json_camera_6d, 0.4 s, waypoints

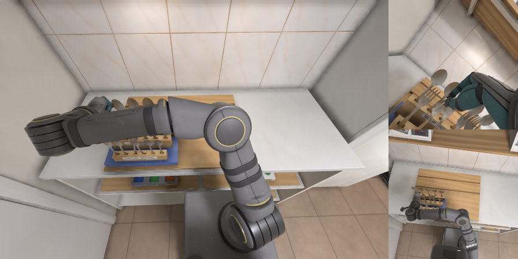R -271 -45 486, -7 26 96, 6 -96 26, 0, tips 13 33 105, 14 45 106, 6 37 60. Base. Head -2 53. Camera 595, 0 -60 -80
{"arm": {"position": [-0.271, -0.045, 0.486], "rotation": [-0.996, -0.076, -0.049, 0.060, -0.963, 0.262], "gripper": 0.000, "thumb": [0.013, 0.033, 0.105], "index": [0.014, 0.045, 0.106], "middle": [0.006, 0.037, 0.060]}, "base": [0.000, 0.000, 0.000], "head": [-0.034, 0.927]}

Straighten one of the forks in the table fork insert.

{"arm": {"position": [-0.269, -0.043, 0.488], "rotation": [-0.995, -0.079, -0.055, 0.062, -0.964, 0.257], "gripper": 0.001, "thumb": [0.013, 0.037, 0.104], "index": [0.014, 0.040, 0.105], "middle": [0.005, 0.037, 0.060]}, "base": [0.000, -0.001, 0.000], "head": [-0.034, 0.927]}
